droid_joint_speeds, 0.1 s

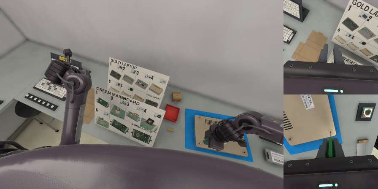R joints 44 80 -87 117 -53 -25 43, 282 -338 124, 0 0 -100, -97 26 0, 17. L joints 4 9 0 122 67 -95 122, 495 330 330, 56 6 -83, 10 -99 0, 14. Torso joints 917. Base. Camera 123 5 813, 52 5 -85, 9 -100 0

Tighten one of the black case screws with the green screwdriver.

[0.08, -0.06, -0.02, -0.05, -0.11, 0.05, -2.17, 1.00, 0.01, 0.00, 0.00, -0.01, 0.00, 0.00, 0.00, 0.87, 0.000, 0.000, 0.000, 0.00]
